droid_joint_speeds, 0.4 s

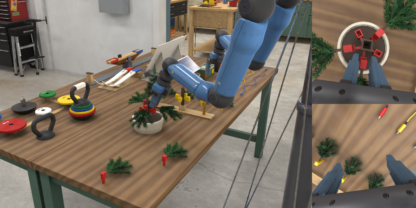R joints 36 21 87 5 -102 -172, 495 -496 160, 13 0 -99, -67 -74 -9, 94. L joints -22 13 92 -9 -84 -157, 575 58 141, 40 2 -92, 4 -100 0, 25. Torso joints 778. Base. Camera -235 1297 763, 50 -77 -39, -84 -54 -1

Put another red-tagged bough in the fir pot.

[0.00, 0.00, 0.01, 0.00, -0.01, 0.00, 0.00, 0.23, -0.28, 0.77, 0.21, -0.45, 0.61, 0.58, 0.000, 0.000, 0.000, 0.000]
